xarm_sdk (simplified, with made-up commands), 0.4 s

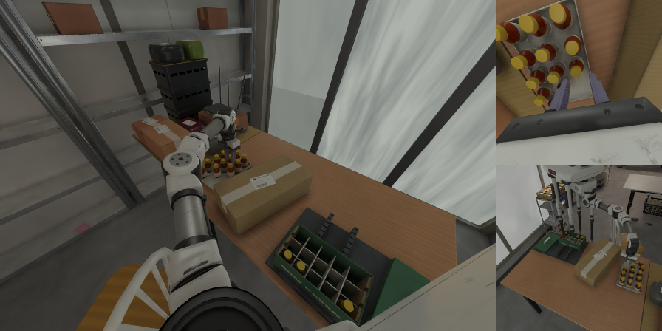R 903 -177 135, -1 0 -100, -89 -45 1, 37. Base. Head -21 41. Camera 249 -30 667, 70 -26 -66, -35 -94 0
arm.set_servo_cartesian([902.6, -176.7, 135.3, 179.5, 0.2, -63.4])
arm.set_gripper_position(285)
base.move(0.0, 0.0, 0.0)
head.move(-20.5, 41.3)

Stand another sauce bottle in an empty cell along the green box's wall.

arm.set_servo_cartesian([911.0, -177.1, 122.3, 180.0, 0.0, -63.4])
base.move(-0.2, 0.1, 0.0)
head.move(-20.4, 41.4)
